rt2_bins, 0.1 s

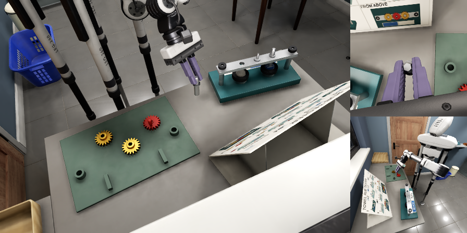R 563 -246 1031, 49 -25 -84, -45 -89 0, 12. Camera 770 -746 1580, -31 51 -80, 91 39 -10

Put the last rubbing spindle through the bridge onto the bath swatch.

0 135 149 131 128 129 142 255
